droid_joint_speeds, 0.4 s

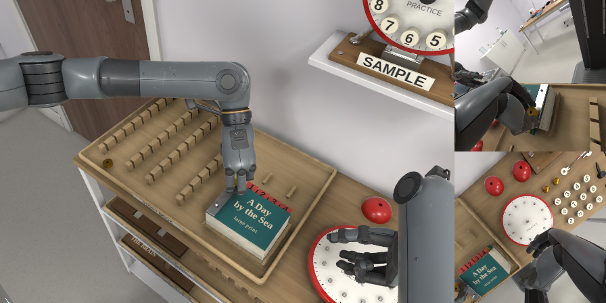R joints 38 74 -36 94 102 -90 95, 534 -314 168, -28 81 -52, 16 -50 -85, 45, tips 17 16 123, 26 78 125, 6 78 124, -13 40 66. L joints 64 22 -56 70 100 -83 -76, 548 -52 104, 1 -2 -100, 61 79 -1, 17, tips 17 -29 123, 25 -62 125, 6 -63 124, -14 -43 56. Torso joints 639. Base. Camera 193 -340 727, 50 43 -75, 67 -74 2

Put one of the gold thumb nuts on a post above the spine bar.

[0.00, 0.00, 0.00, 0.00, 0.00, 0.00, 0.00, 0.53, 0.000, 0.000, 0.000, 0.000, 0.000, 0.000, 0.000, 0.000, 0.000, 0.000, 0.000, 0.000, 0.00, -0.01, 0.00, -0.02, 0.01, -0.01, -0.03, 0.74, 0.000, 0.040, 0.006, 0.002, -0.031, 0.003, 0.000, -0.030, 0.006, 0.000, 0.000, 0.000, 0.000, 0.000, 0.000, 0.000]
